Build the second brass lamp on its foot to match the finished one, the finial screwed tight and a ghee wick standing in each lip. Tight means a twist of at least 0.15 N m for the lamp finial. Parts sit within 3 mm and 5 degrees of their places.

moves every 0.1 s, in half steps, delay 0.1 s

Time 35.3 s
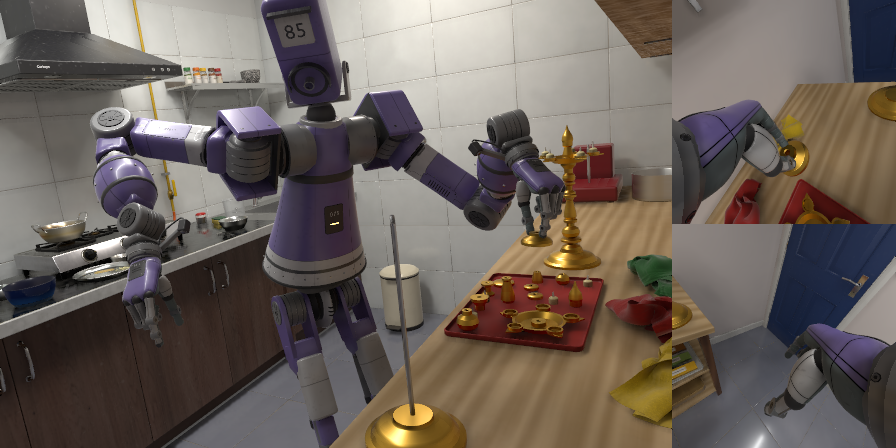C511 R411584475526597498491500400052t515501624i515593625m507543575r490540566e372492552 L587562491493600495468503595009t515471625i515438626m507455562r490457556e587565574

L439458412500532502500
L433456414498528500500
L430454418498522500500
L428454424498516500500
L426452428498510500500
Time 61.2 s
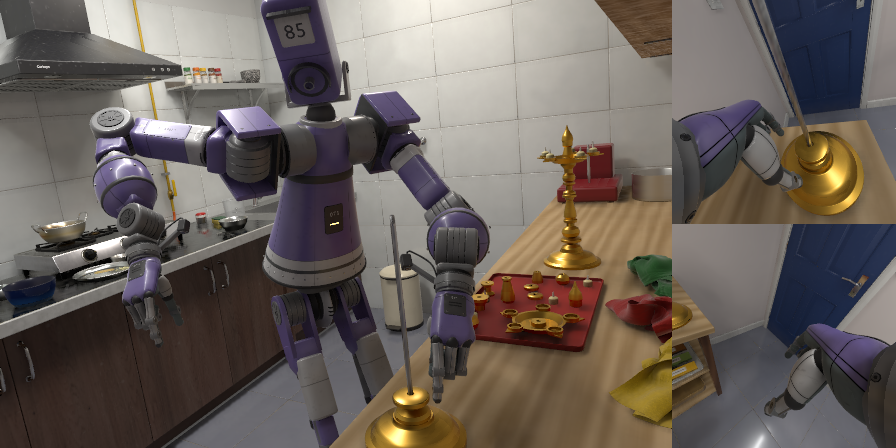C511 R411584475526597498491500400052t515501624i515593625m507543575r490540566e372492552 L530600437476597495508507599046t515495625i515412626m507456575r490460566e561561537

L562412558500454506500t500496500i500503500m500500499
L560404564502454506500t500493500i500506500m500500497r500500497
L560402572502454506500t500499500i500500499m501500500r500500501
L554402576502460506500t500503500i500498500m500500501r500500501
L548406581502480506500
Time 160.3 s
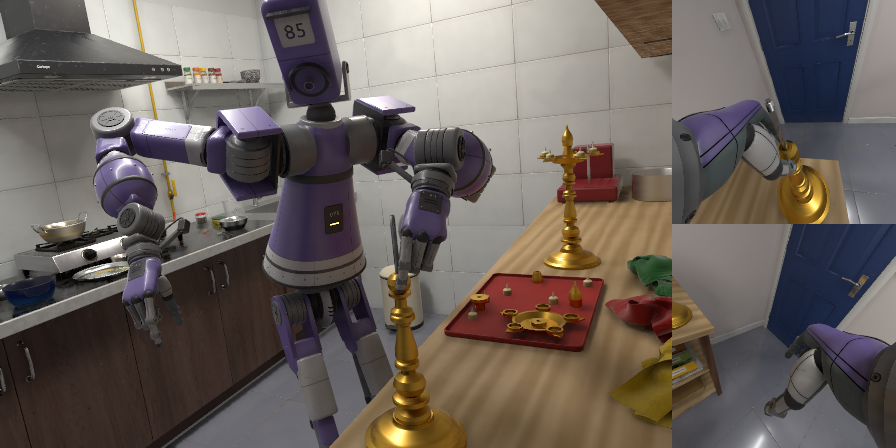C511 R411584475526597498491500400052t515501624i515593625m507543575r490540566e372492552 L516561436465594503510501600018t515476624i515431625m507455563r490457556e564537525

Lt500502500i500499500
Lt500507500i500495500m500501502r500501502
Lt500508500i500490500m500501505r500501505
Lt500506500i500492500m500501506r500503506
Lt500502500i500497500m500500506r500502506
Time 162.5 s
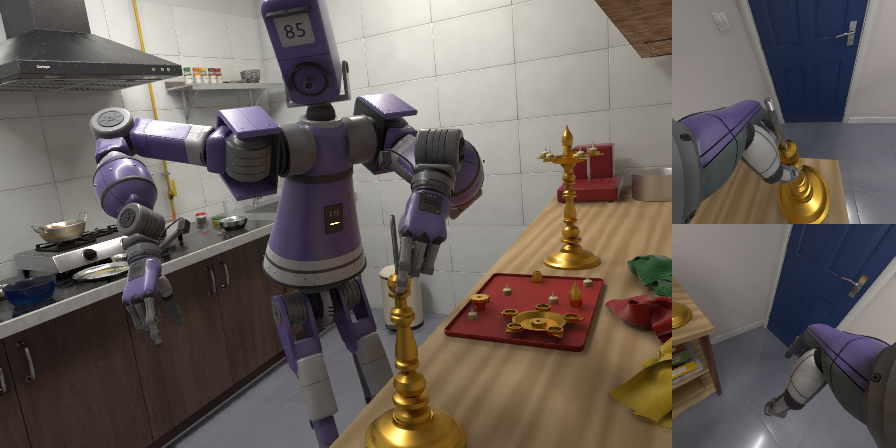C511 R411584475526597498491500400052t515501624i515593625m507543575r490540566e372492552 L516561436465594503510501600030t515484624i515422625m506456574r490460566e556545525

L564472508e548476509
L577460524
L566448562500502504500
L543442597500502506500t500501500
L530440619502502506500e576514562
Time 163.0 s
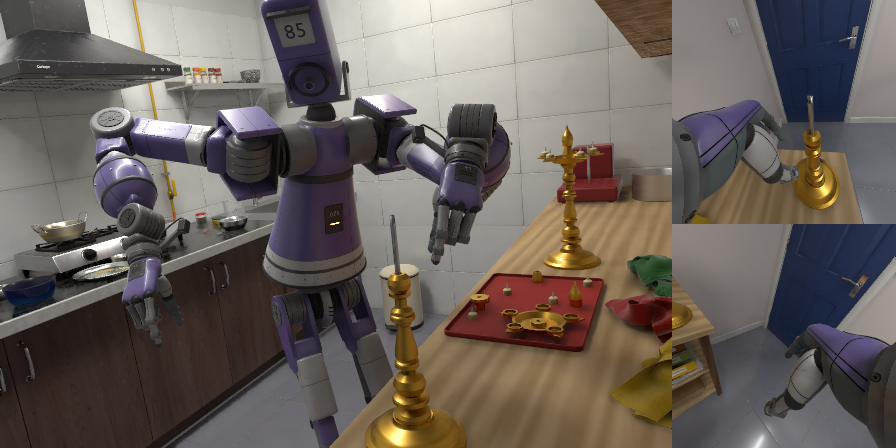C511 R411584475526597498491500400052t515501624i515593625m507543575r490540566e372492552 L533549447463593502510502599030t515484624i515422625m506456574r490460566e571543532

L528440625502502506500i500499500
L526440621504502506500
L526442621504502508500
L526442621504502508500
L526440623504502506500t500501500i500499500
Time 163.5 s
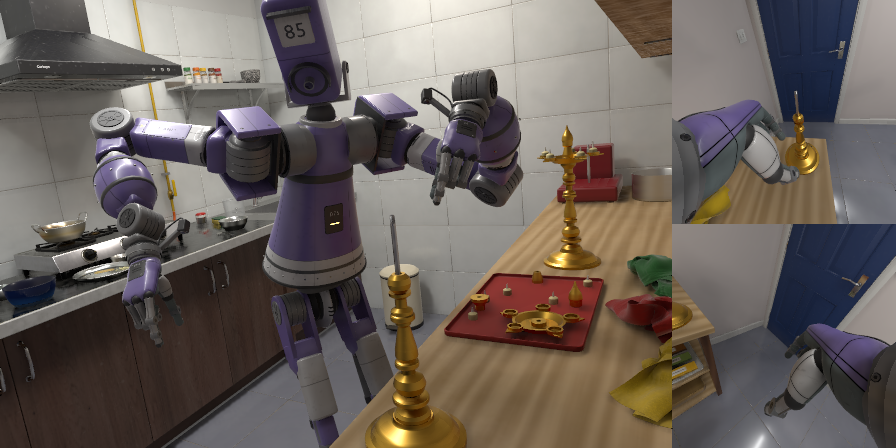C511 R411584475526597498491500400052t515501624i515593625m507543575r490540566e372492552 L540534480458591502510502599031t515485624i515422625m506456574r490460566e588545548

L528442625504502506500e558474570
L530448623502502508500e560470582
L538462625502502508500t500501500e551484596
L546482627504502508500t500501500i500499500e548488628
L554514624504504506500e535502653
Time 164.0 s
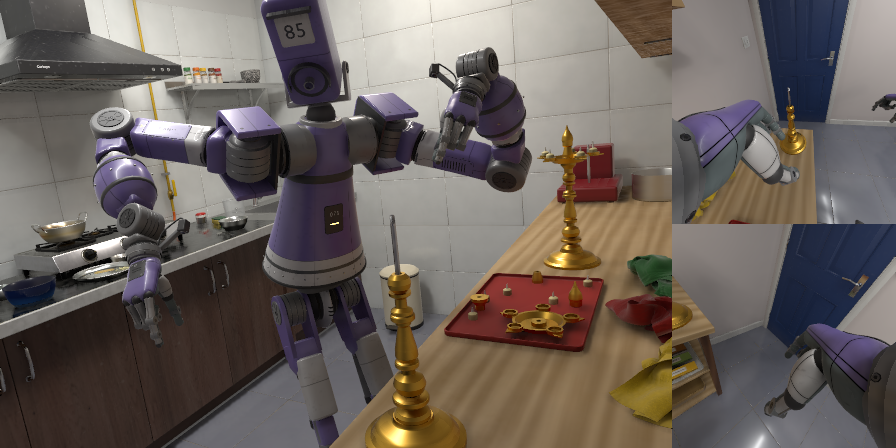C511 R411584475526597498491500400052t515501624i515593625m507543575r490540566e372492552 L548523509454589503511502599032t515486624i515421625m506456574r490460566e599540565

L561542612502506504500t500501500i500498500e511524658
L561568592502506502500t500501500i500499500e484552640
L560582572t500502500i500499500e461570607
L560600556502506500500e443582584
L559612550i500499500e439566590
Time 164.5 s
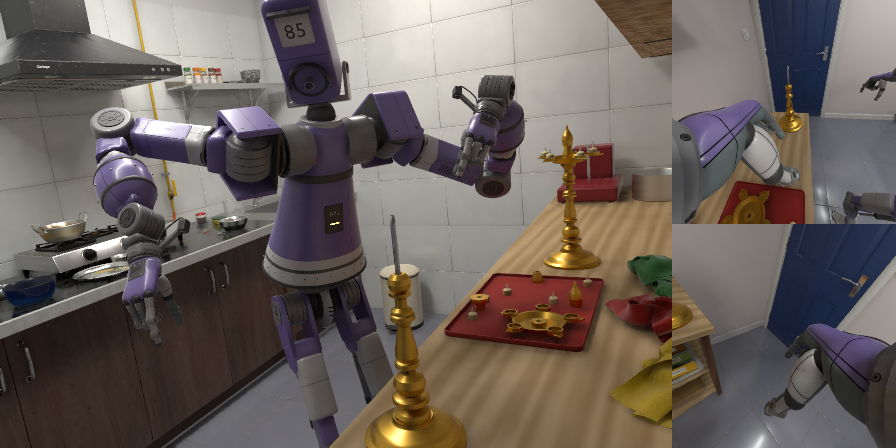C511 R411584475526597498491500400052t515501624i515593625m507543575r490540566e372492553 L563537534452588505514502599035t515487624i515419625m506456574r490460566e600550601

L555618550502504500500e433552588
L550622552502504498500i500499500
L542624551500498494500
L536628553500488492500
L528626557502478488500
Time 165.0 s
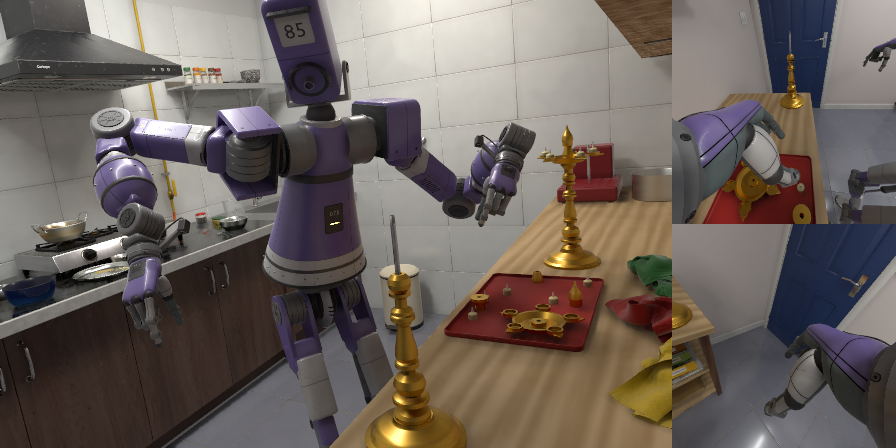C511 R411584475526597498491500400052t515501624i515593625m507543575r490540566e372492552 L577572548454589504513502599036t515488624i515418625m506456574r490460566e576568625

L520626559502474486500
L512616556500472486500e382532548
L506604550500474486500e389524535
L503582540502480488500
L501554526502486492500
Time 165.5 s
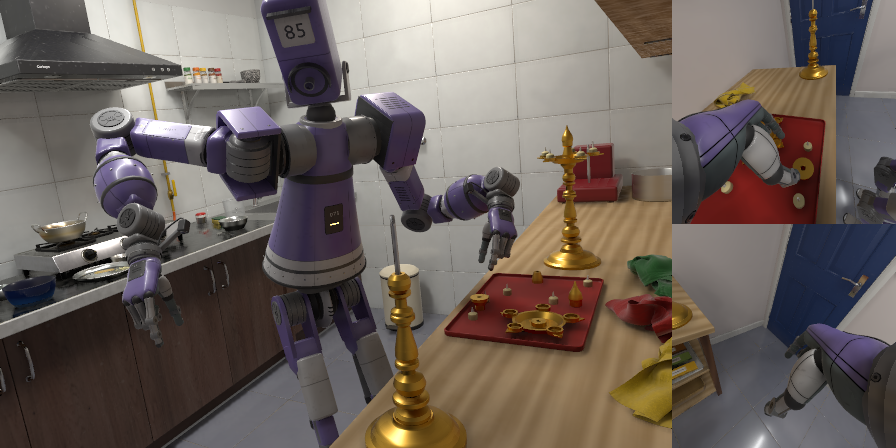C511 R411584475526597498491500400052t515501624i515593625m507543575r490540566e372492552 L581598560463593496492502600036t515488624i515418625m506456574r490460566e552575636

L500530514500492496500
L500514506500496498500
hold
L500500500
hold
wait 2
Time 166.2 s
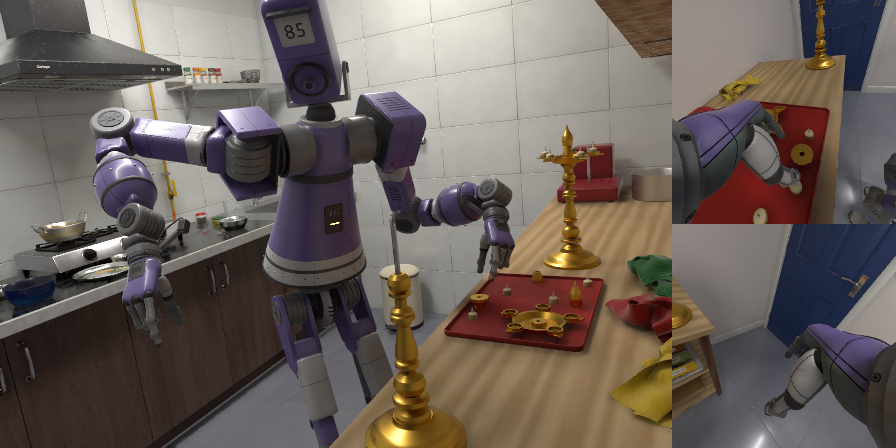C511 R411584475526597498491500400052t515501624i515593625m507543575r490540566e372492552 L581604563466594494487502599036t515488624i515418625m506456574r490460566e544576638

L492506494
L484514488
L475526479
L471534477
L478540483
L490544492t500497500i500503500
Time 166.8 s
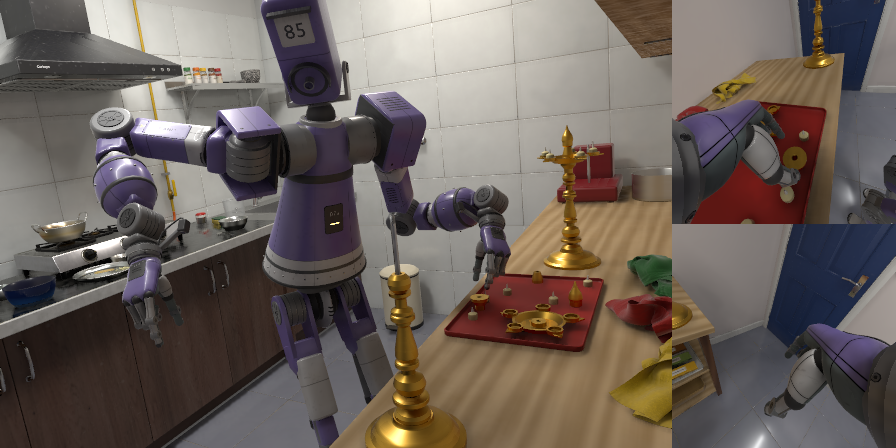C511 R411584475526597498491500400052t515501624i515593625m507543575r490540566e372492552 L576609559466594494487501599036t515488624i515418625m506456574r490460566e541577636

L498540498t500495500i500505500
L500530500t500495500i500505500
L500516500t500496500i500505500
L500506500t500496500i500504500
Li500504500
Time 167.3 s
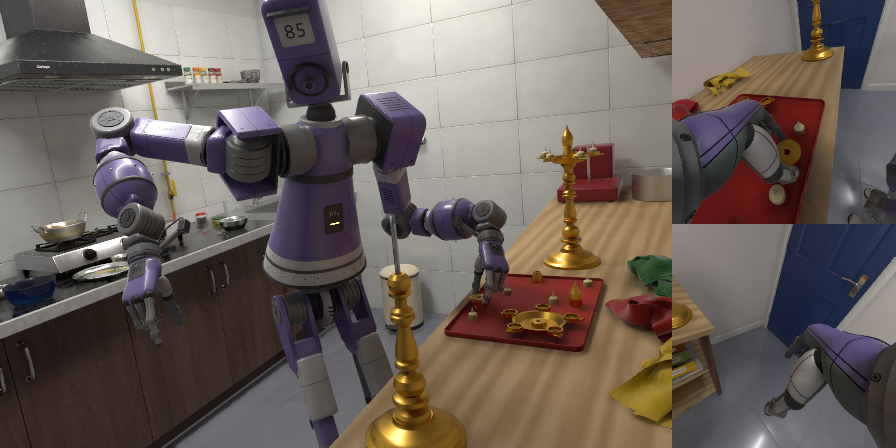C511 R411584475526597498491500400052t515501624i515593625m507543575r490540566e372492552 L575617558466594494487502599029t515483624i515423625m506456574r490460566e538578635

Lt500496500i500504500
Lt500502500i500504500
Lt500495499i500505499
Lt501480496i502518496m500500498r500500498
Lt503466490i504530490m500500497r500500497
Lt504464488i505533487m500500497
Lt504464488i505535487m500500497r500500497
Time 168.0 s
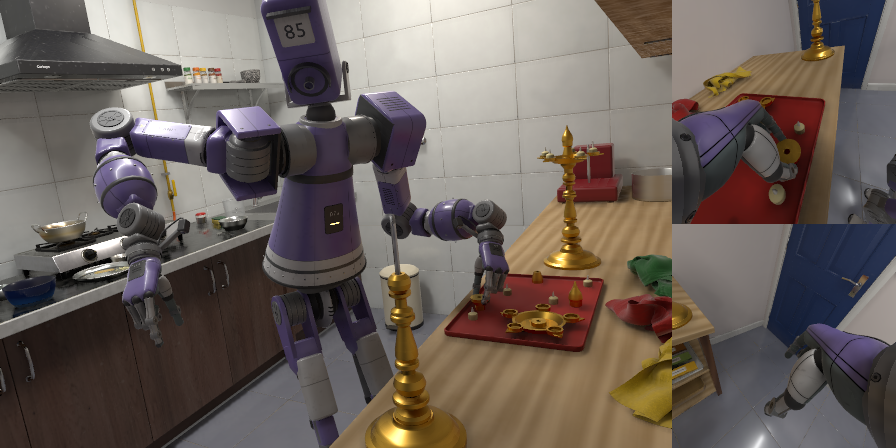C511 R411584475526597498491500400052t515501624i515593625m507543575r490540566e372492552 L575617558466594494487501599022t515480624i515428625m506456572r490460564e538578635

Lm500500497r500500497
Lm500500497
Lm500500497r500500497
hold
Lm500500497r500499497
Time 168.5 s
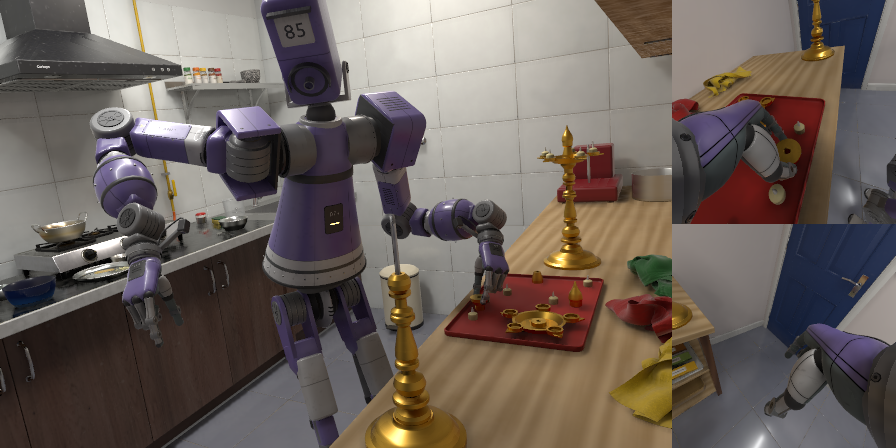C511 R411584475526597498491500400052t515501624i515593625m507543575r490540566e372492552 L575617558466594494487502599022t514479624i517429625m506456567r490460559e538578635

Lt506464487m500500497
L500498500
L500484500m500499498r500499499e498502498
L500466500
L500438494
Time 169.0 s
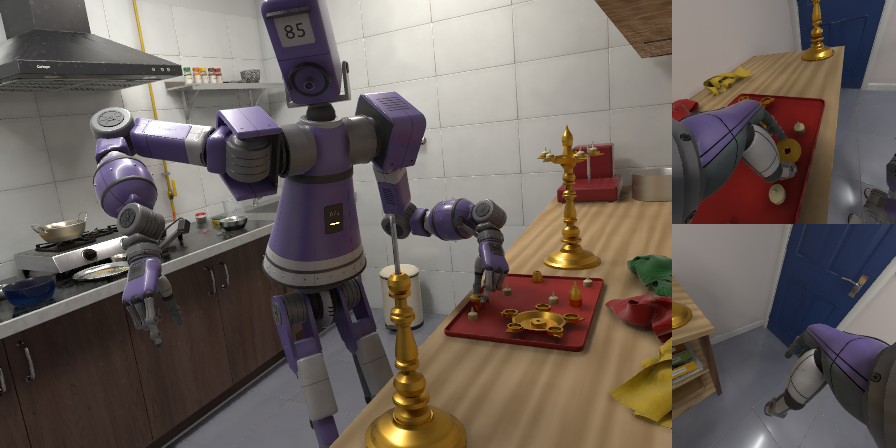C511 R411584475526597498491500400052t515501624i515593625m507543575r490540566e372492552 L575616558466594494487501599022t514479624i517428625m506456564r490459557e538579635

L500416488500502500500t506465487i503535486m500500499r500499499
L499408464500510500500
L498412438500520500500
L494420420500524500500e606506435
L489428414500522500500t507465488e598502421
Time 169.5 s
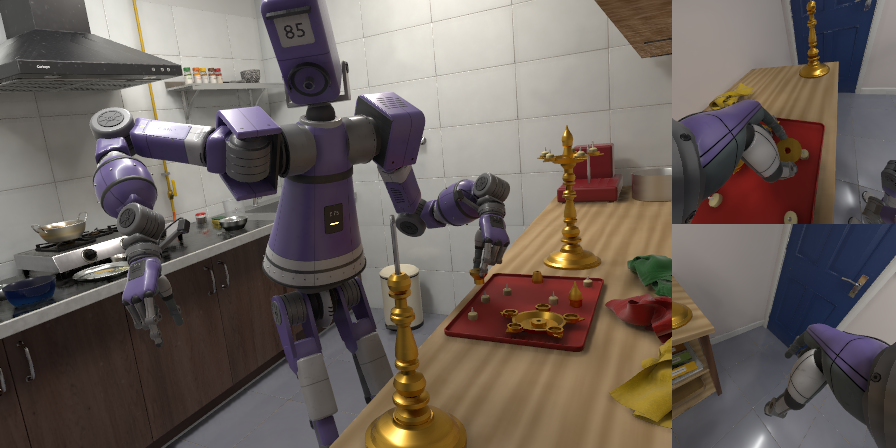C511 R411584475526597498491500400052t515501624i515593625m507543575r490540566e372492552 L575595549466594497497502600022t514478624i519428626m506455563r490457556e556578628

L483434407500516500500e589500413
L477440407500510500500e573496408
L471450407e555498406
L467450403e543498399
L465454405t507464487e533496395
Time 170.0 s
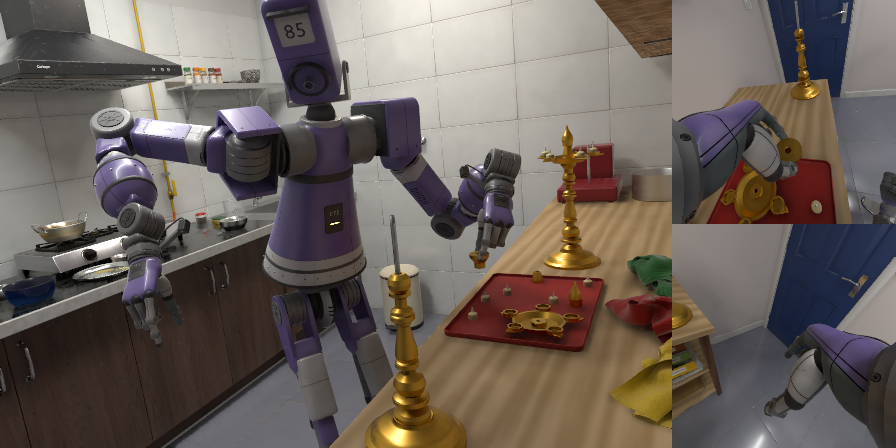C511 R411584475526597498491500400052t515501624i515593625m507543575r490540566e372492552 L569579525466594502507501600022t516479624i519428626m506455563r490457556e575577603

L463452403e523492389
L463452403
L463452405
L463452405
L461450407
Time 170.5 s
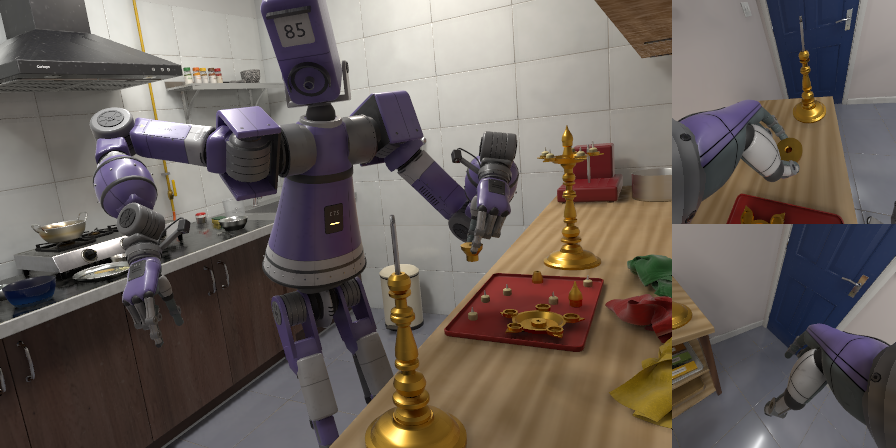C511 R411584475526597498491500400052t515501624i515593625m507543575r490540566e372492552 L560568502466594502507500600022t518479624i519428626m506455563r490457556e579574579

L461448409e505456406
L459446409e503448410
L459444409e491448410
L455442409
L455442413498502500500e483440417
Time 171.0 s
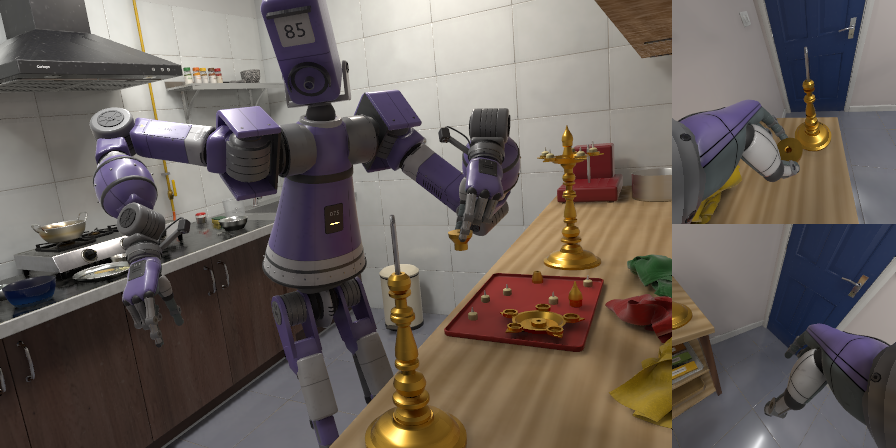C511 R411584475526597498491500400052t515501624i515593625m507543575r490540566e372492552 L548553476466594502507501600022t518479624i519428626m506455563r490457556e577559549

L455440415e498422430
L455440417e508408440
L455438417e504398444
L454436419498502502500e484402443
L454436421e460414443
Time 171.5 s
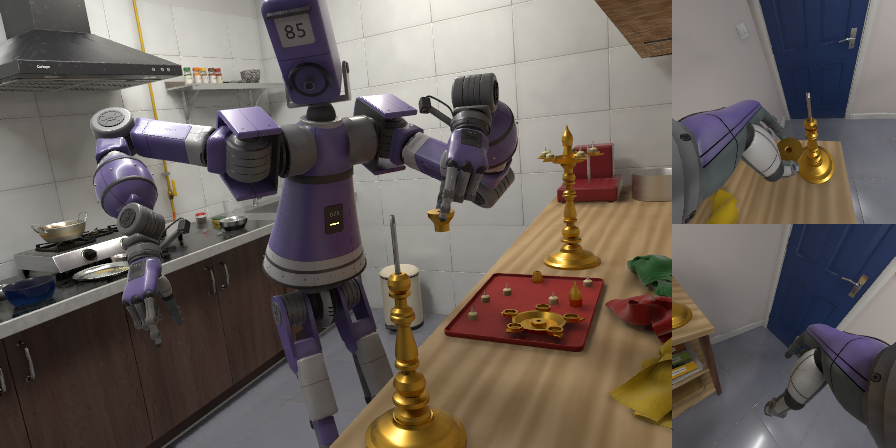C511 R411584475526597498491500400052t515501624i515593625m507543575r490540566e372492552 L537539456467594502508500600022t518479624i519428626m506455563r490457556e577540534

L452438423e444424444
L456444429
L468456445
L479472463e471456481
L489486480e488472494
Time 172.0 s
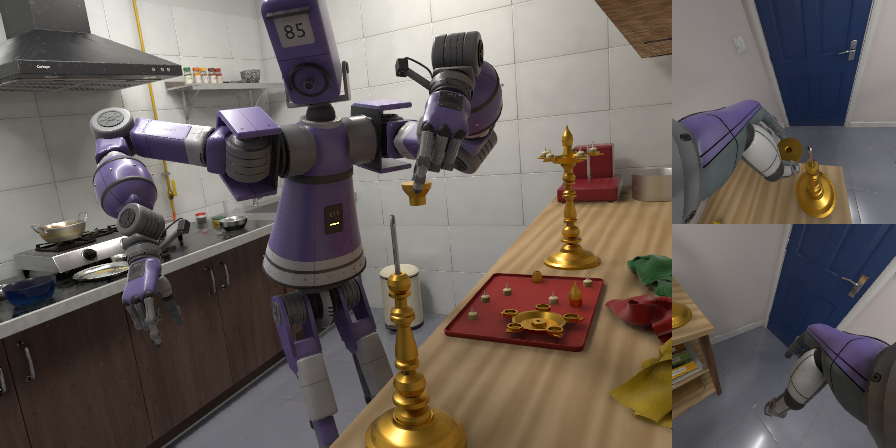C511 R411584475526597498491500400052t515501624i515593625m507543575r490540566e372492552 L526525438466594503509500600022t518479624i519428626m506455563r490457556e564519521

L496492492e500484500
L500494498498502500500
L500500500
hold
hold
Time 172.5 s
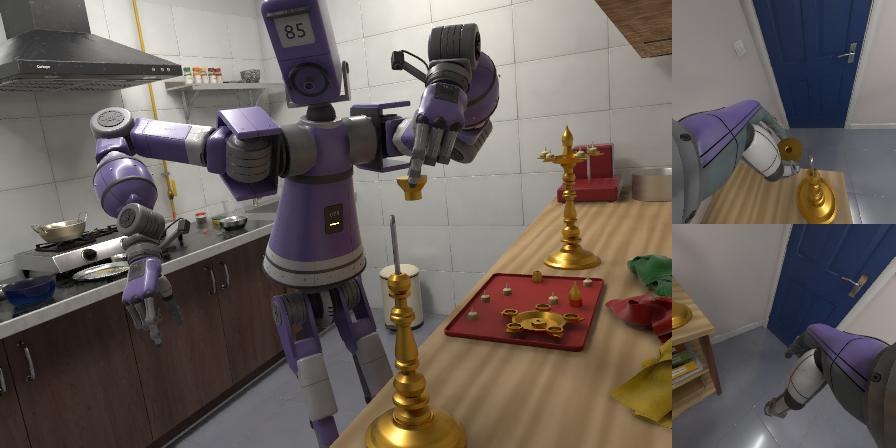C511 R411584475526597498491500400052t515501624i515593625m507543575r490540566e372492552 L525523435466594502510501599022t518479624i519428626m506455563r490457556e562515520

hold
L486502502e502496502
L472506503e504494502
L462508505e504494502
L464514505e504498502
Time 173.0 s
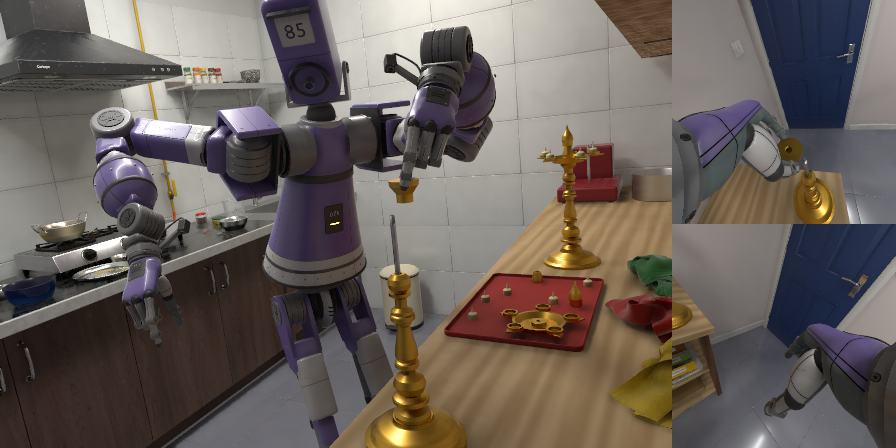C511 R411584475526597498491500400052t515501624i515593625m507543575r490540566e372492552 L520524436466594502510501599022t518479624i519428626m506455563r490457556e563514521

L476516503e504502502
L490520502e506510504
L500520500
L502518500
L500510500
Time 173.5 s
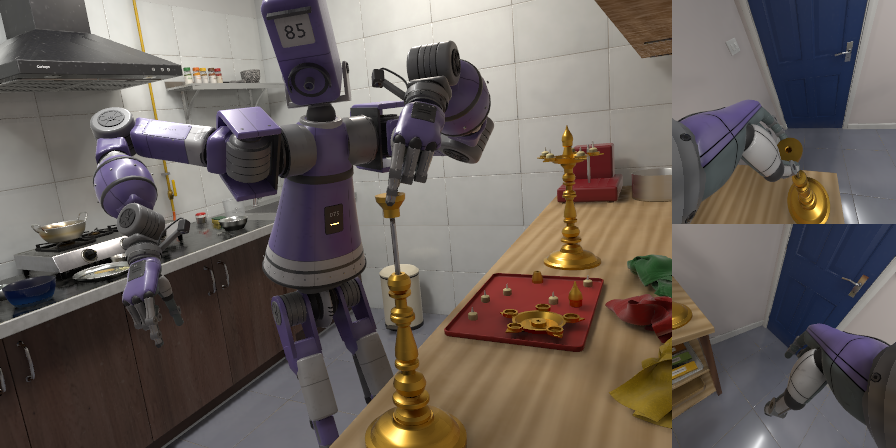C511 R411584475526597498491500400052t515501624i515593625m507543575r490540566e372492552 L517529436466594502510501599022t518479624i519428626m506455563r490457556e564516521

hold
Lt506464487
hold
L500502500
L500514500
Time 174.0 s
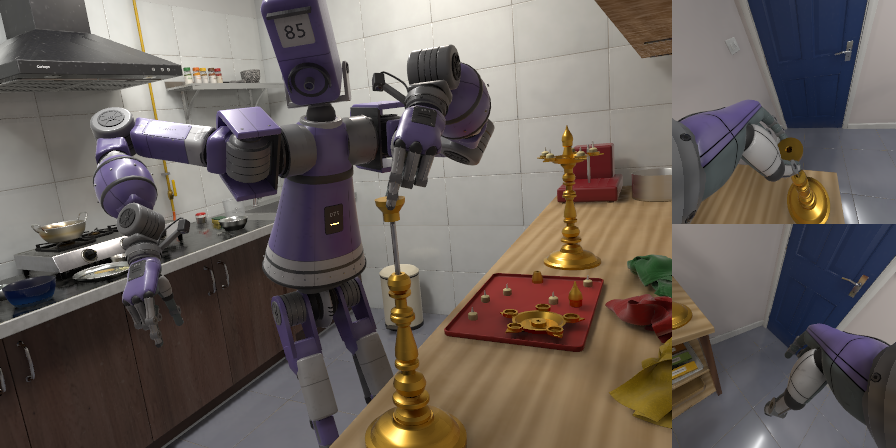C511 R411584475526597498491500400052t515501624i515593625m507543575r490540566e372492552 L517530436466594502510501599022t521479624i519428625m506455563r490457556e564517521

L500530500t502464487
L500552500
L500568502
L500568502
L500556500
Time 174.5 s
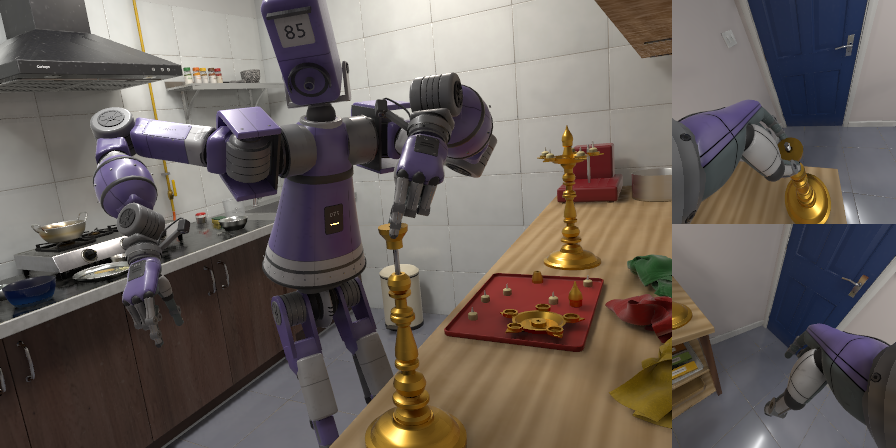C511 R411584475526597498491500400052t515501624i515593625m507543575r490540566e372492552 L517542436466594502510501599022t520479624i519428625m506455563r490457556e565524522

L500540500
L500528500t502473492i501529490
L500514500t500490498i499510498
Lt500501500i500499500
Lt500501500
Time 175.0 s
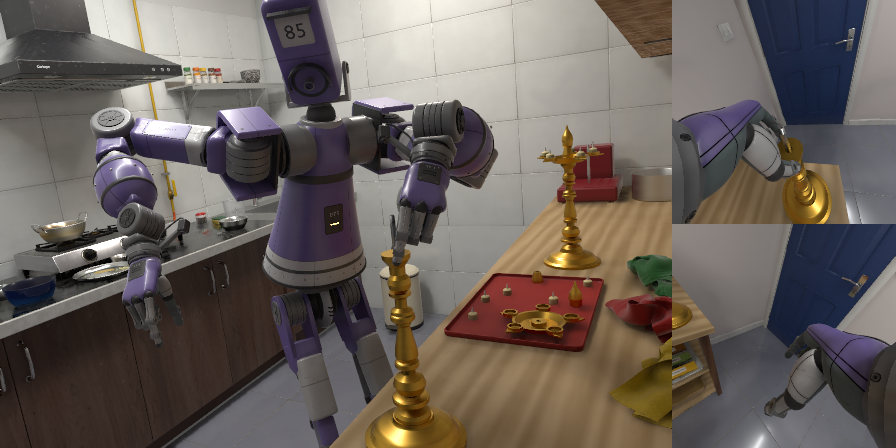C511 R411584475526597498491500400052t515501624i515593625m507543575r490540566e372492552 L517550436466594502510502599023t520480624i518428626m506455563r490457556e565530524

Lt500501500i501498500
Lt500501500i500498500
Lt499506500i500494500m500500502r500501502
Lt497509500i498492500m500501506r500501505
Lt496507500i497494500m500502507r500501505
Lt496502500i497498500m500501507r500501505
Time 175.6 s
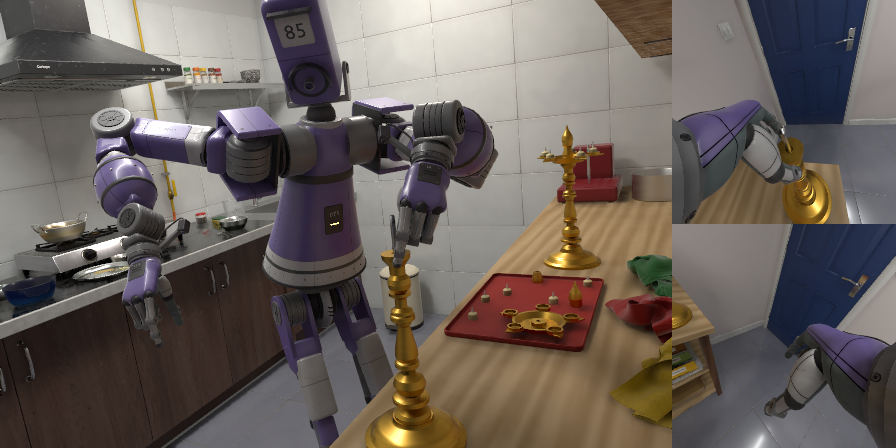C511 R411584475526597498491500400052t515501624i515593625m507543575r490540566e372492552 L517550436466594502510501599035t518488624i518419626m506456566r490458559e566530524

Lt498499500m500500506r500501505
Lr500501505
hold
Lm500500501
hold
R500500498
R504496486500504500500
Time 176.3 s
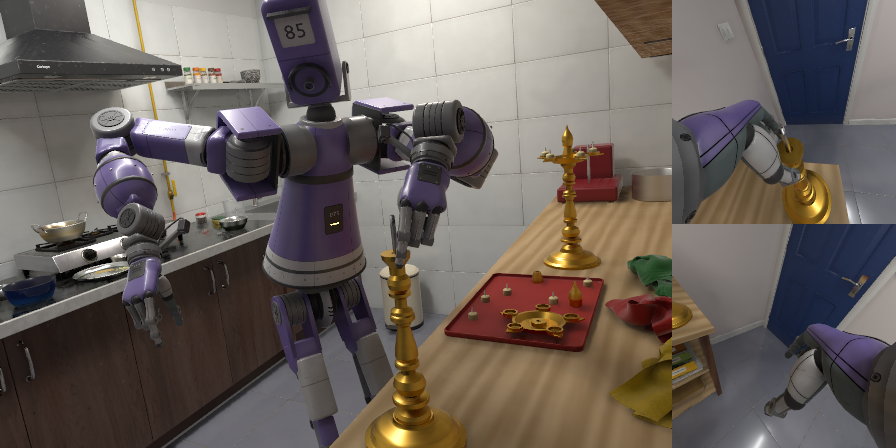C511 R411584475526597498491500400052t515501624i515593625m507543575r490540566e372492552 L517550436466594502510501599035t516488624i515419626m506457574r490459566e566530524

R511490470500510500500
R520484447500520500500
R526478427500526500500
R533472413500530500500
R533472409500530500500
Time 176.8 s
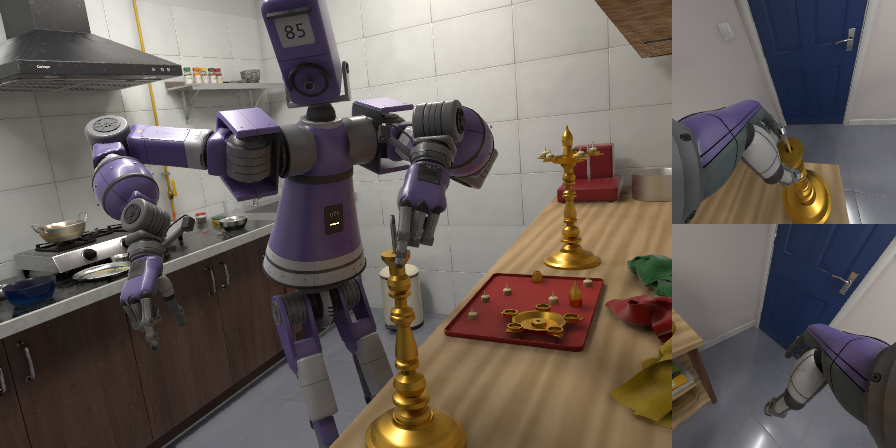C511 R414581464526597495479501402052t515501624i515593625m507543575r490540566e371497545 L517550436466594502510501599035t516488624i515419626m506457574r490459566e566530524

R535470405498532502500
R535470407498532502500
R535472409500530500500
R530476419500528500500
R524480437498522500500
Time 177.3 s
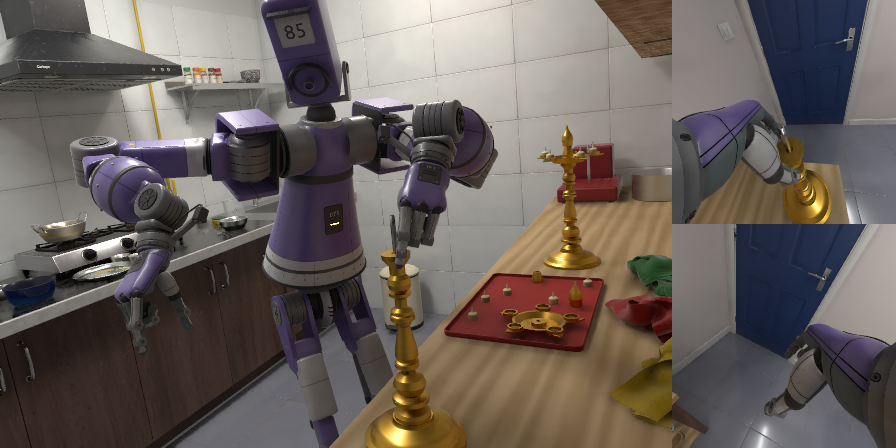C511 R424573438523597488450501413052t515501624i515593625m507543575r490540566e374508516 L517550436466594502510501599035t516488624i515419626m506457574r490459566e566530524

R515486458498514502500
R507492478498508502500
R502498492
hold
hold
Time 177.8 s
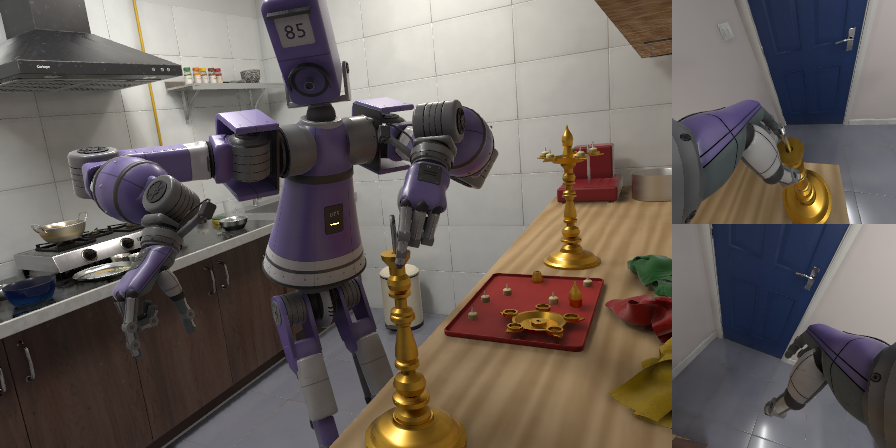C511 R426570430521597485442500419052t515501624i515593625m507543575r490540566e377511510 L517550436466594502510501599035t516488624i515419626m506457574r490459566e566530524

hold
R502500500
R506496498500498500500
R510492494500496502500
R516490492498494504500
R524490491498492506500
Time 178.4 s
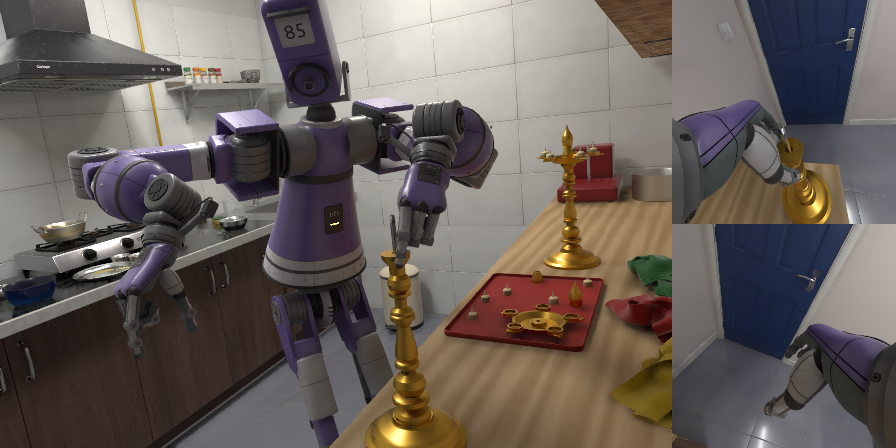C511 R428569429520597485444499417052t515501624i515593625m507543575r490540566e378511508 L517550436466594502510501599035t516488624i515419626m506457574r490459566e565530524

R530488489496490506500e513500480
R536486487496488506500e515498476 Le500496504
R542486487496486504500e513504474
R548490489498486504500e515514472
R550484490496486504500
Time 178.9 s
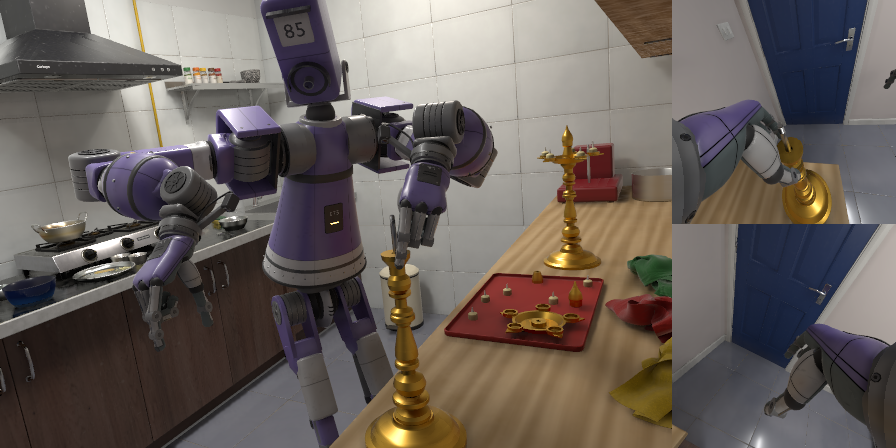C511 R438566426517597484454494412052t515501624i515593625m507543575r490540566e381513502 L517551436466594502510501599035t516488624i515419626m506457574r490459566e565529524

R552488494496486502500
R550494496498488500500e519520477
R546496497498488498500e517536478 Le500504498
R538500499500490498500e516546484
R532500501500494496500e510552492
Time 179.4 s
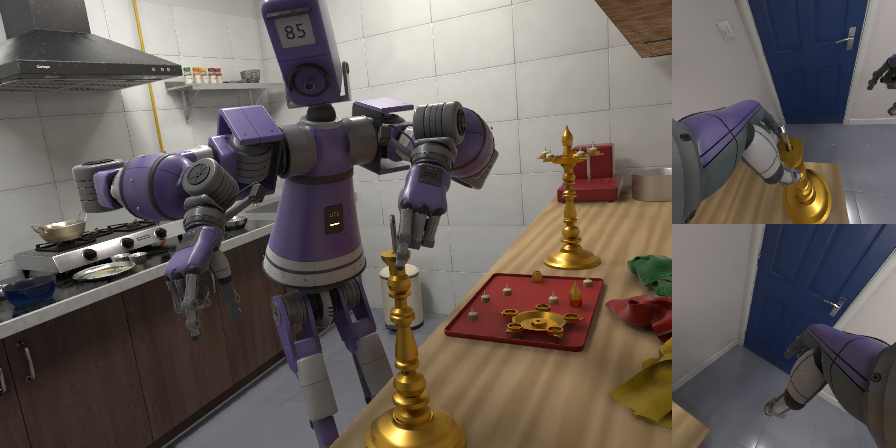C511 R449563425518597484462491408052t515501624i515593625m507543575r490540566e385517496 L517550436466594502510501599035t516488624i515419626m506457574r490459566e566530524

R524508503502496494500e512560496
R510506502500500494500e506552504
R496504502500504494500e504548510
R484512504502508494500e500548516
R472510503502510494500e497544522
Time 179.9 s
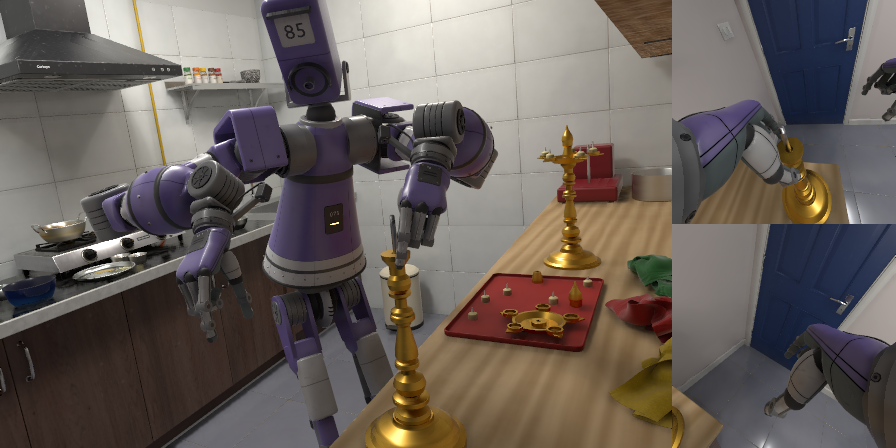C511 R452565425523596485462495408052t515501624i515593625m507543575r490540566e387532497 L517550436466594502510501599035t516488624i515419626m506457574r490459566e565530524

R462512505504512496500e495542526
R452512507504512498500e493540532
R446512506504514498500e491534534
R444512508504514500500e489528534
R444510508502514502500e489522532
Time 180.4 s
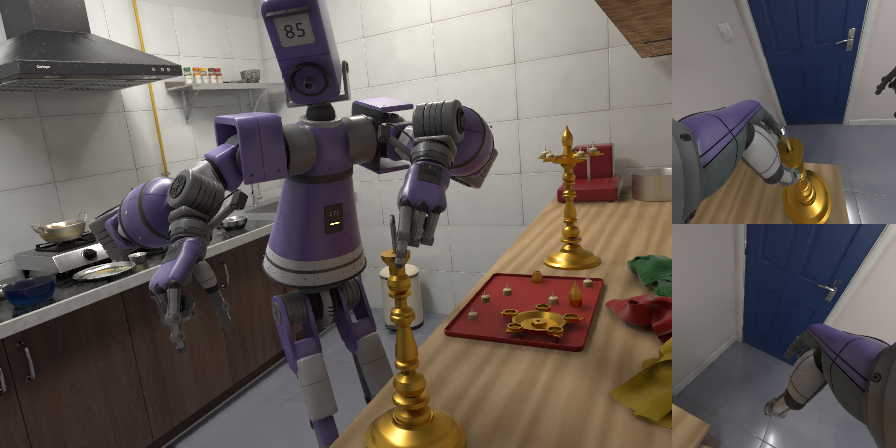C511 R441568427525596486453499412052t515501624i515593625m507543575r490540566e386540504 L517550436466594502510502599035t516488624i515419626m506457574r490459566e565530524

R446508510502514502500e489516530
R452506511502512502500e491512526
R460506509502510502500e493508522
R468506507502508502500e496504516
R480502505502506502500
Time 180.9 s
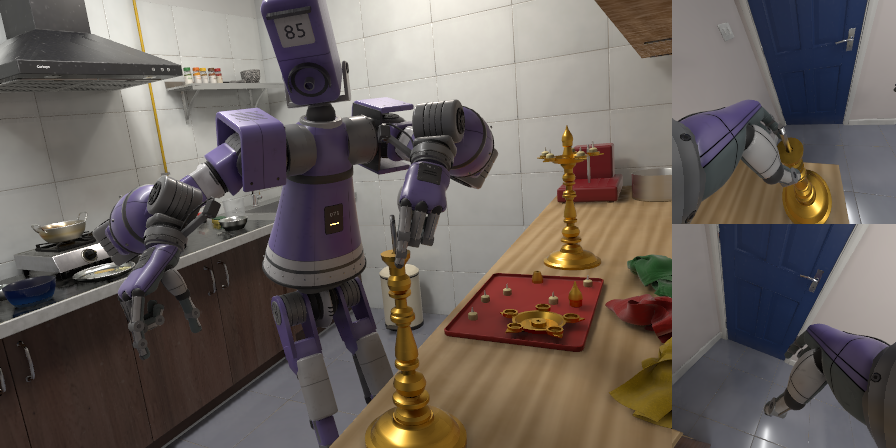C511 R427570429522596485443500418052t515501624i515593625m507543575r490540566e383545512 L517550436466594502510502599035t516488624i515419626m506457574r490459566e565530524

hold
R498500500
hold
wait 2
R514508506498496498500 L516494498
R530518515498490494500 L536488497
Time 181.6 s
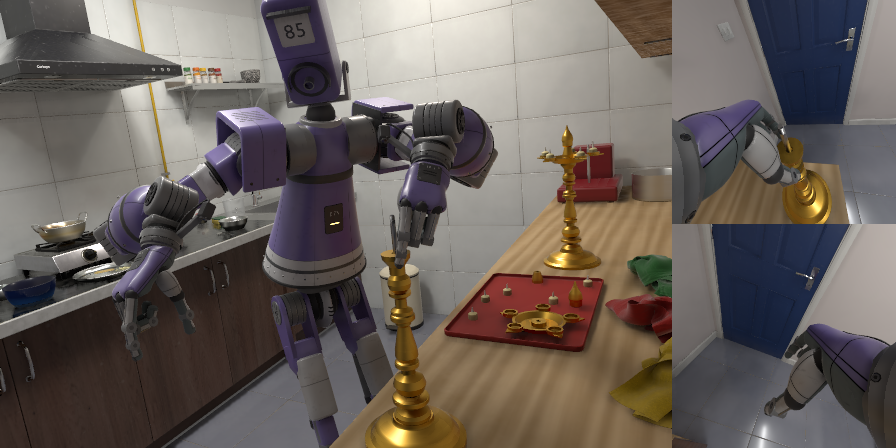C511 R426571430521597485442500418052t515501624i515593625m507543575r490540566e383545513 L517550436466594502510501599035t516488624i515419626m506457574r490459566e565530524

R553534526496482488500 L566482500
R573548530494476484500 L588486505500496502500t500503500i500497500
R591562531493480482500 L603510523502490508500t500504500i500495500
R605566529493488482500e526546507 L611538543502482512500t500503500i500497500e574538564
R607558527494506484500 L604566555502476512500t500506500i500494500
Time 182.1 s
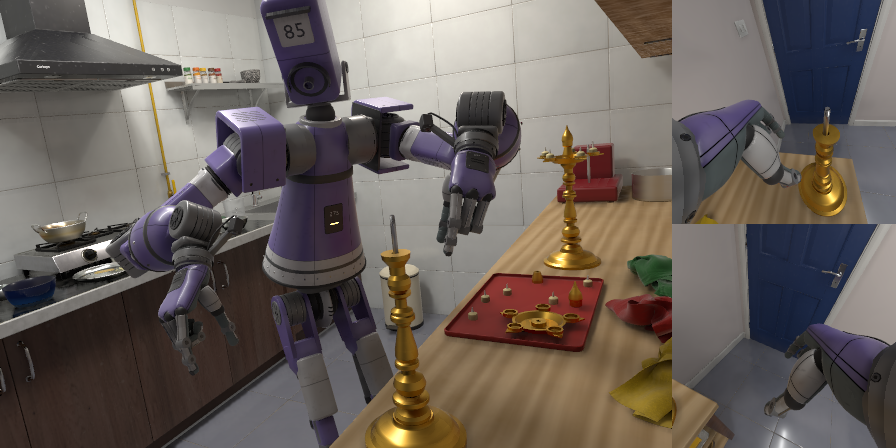C511 R448584437536592485456502410052t515501624i515593625m507543575r490540566e387556518 L540551440462592500503501600040t515491624i515415626m506457574r490459566e578532532

R597542523496520488500 L588582559504472508500t500503500i500497500
R576530516498522492500 L574598560504468506500t500507500i500493500
R550518510498516496500 L562600562504464504500
R524510505 L550594560504464504500
L540582553502468506500
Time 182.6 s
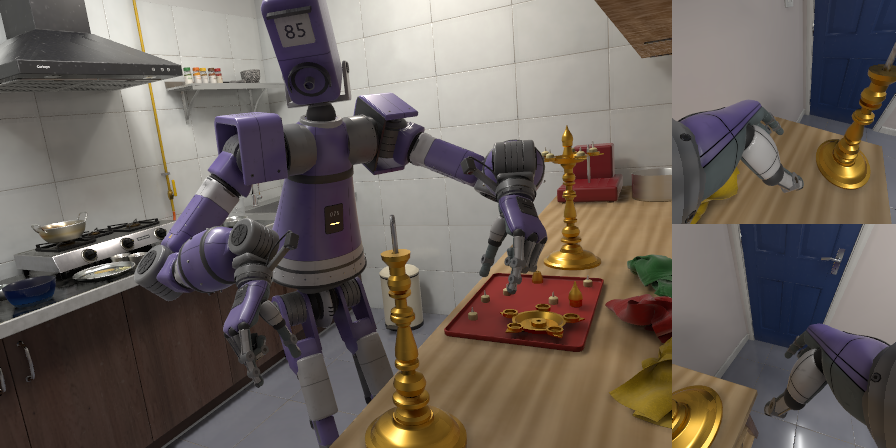C511 R465591441539589477445503417052t515501624i515593625m507543575r490540566e400568514 L559574455458590490474498596051t516498625i515408626m506457574r490459566e590548555

L527560539502476506500
L519544527502482504500
L508520512
L502508504
R500500500
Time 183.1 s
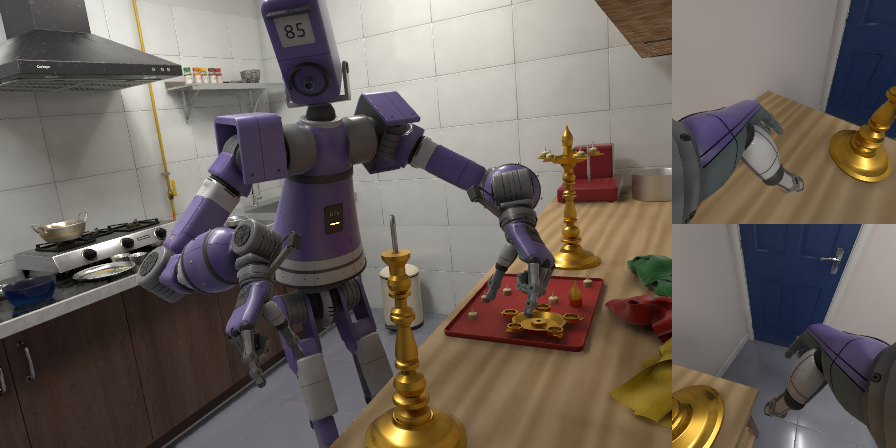C511 R465591441539589477445503417052t515501624i515593625m507543575r490540566e400568514 L564584461457589485461497592052t516499625i515408626m506457574r490459566e591554564

hold
B500500501
B496501510
B490503525
B482506543
B476507557
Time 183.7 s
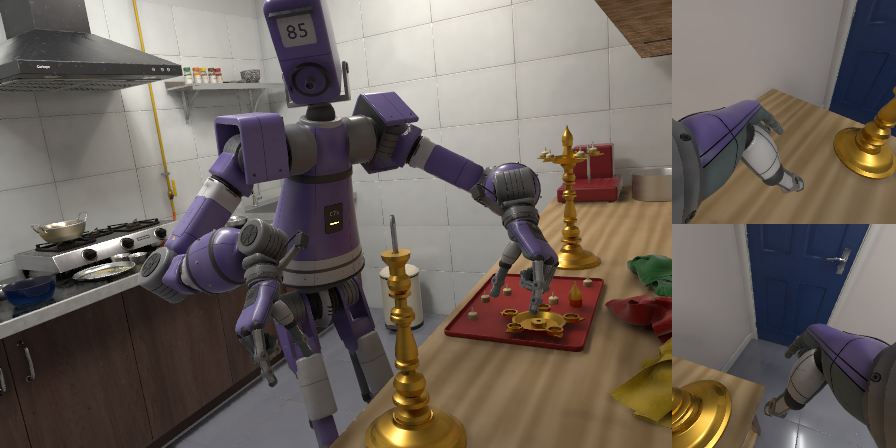C511 R471591442540589479449504414052t515501624i515593625m507543575r490540566e401568513 L568584467457589484457496590052t516499625i515408626m506457574r490459566e591554568

B473508565
B473508566
B475507561
B480506550
B486504535
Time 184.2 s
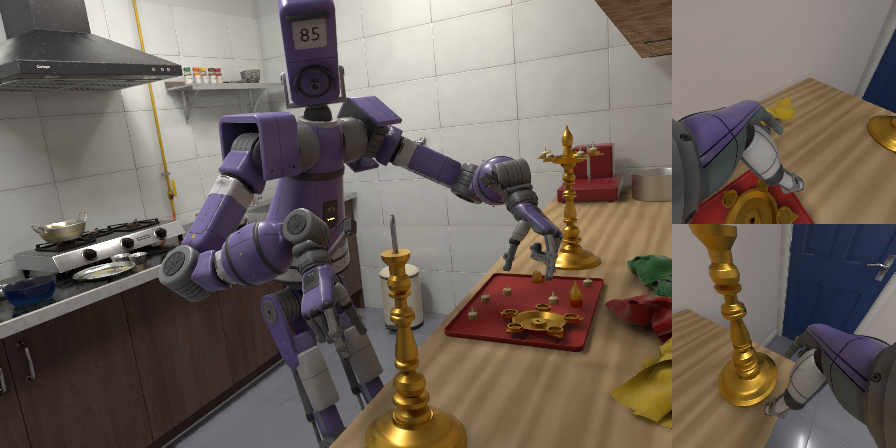C511 R499591458544589489471503404052t515501624i515593625m507543575r490540566e415568509 L587584505463589473437497577052t516499625i515408626m506457574r490459566e585554611

B493502517
hold
hold
hold
hold
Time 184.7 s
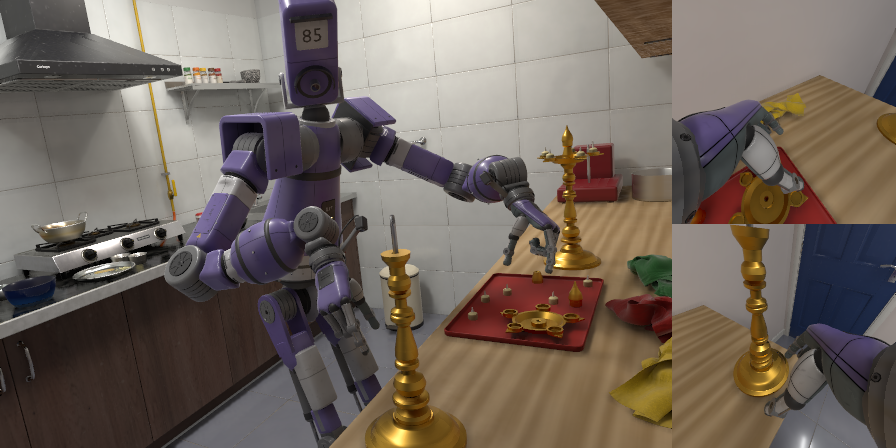C511 R502591459545589491474503404052t515501624i515593625m507543575r490540566e417568509 L589584509464589472434496575052t516499625i515408626m506457574r490459566e583554616

hold
hold
hold
R514502508500496500500 L508510510500502500500
R529506521500492500500 L515524522
R553512536500486500500 L529542539498500502500
